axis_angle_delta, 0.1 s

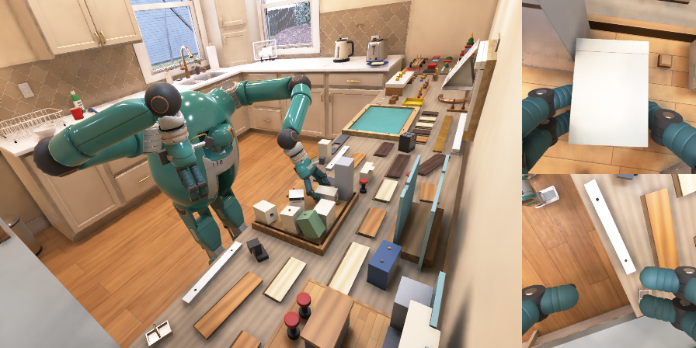R 398 -361 279, 0 -1 -100, 93 -36 0, 43, tips 0 -31 130, 12 30 131, -12 30 130. L 556 46 57, 50 4 -86, 8 -100 0, 46, tips 0 32 145, 12 -31 147, -12 -31 147. Base. Camera 897 -688 639, -55 66 -51, 81 57 -13

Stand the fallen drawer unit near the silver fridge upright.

right position: 0.0 0.0 0.0; gripper: 4.3; thumb: 0.0 0.0 0.0; index: 0.0 0.0 0.0; middle: 0.0 0.0 0.0
left position: 0.0 0.0 0.0; gripper: 2.9; thumb: 0.0 -1.8 -0.4; index: 0.0 1.5 -0.3; middle: 0.0 1.4 -0.3
